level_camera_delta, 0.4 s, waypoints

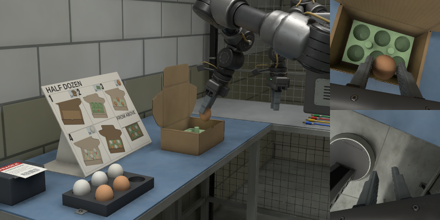R 427 328 1650, -3 100 0, -7 0 100, 25. L 147 319 1558, -40 90 19, 45 1 89, 44. Base. Camera 1308, 0 20 98, 100 0 0

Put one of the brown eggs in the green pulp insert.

R500500500 L523500541500507500497 B500500500
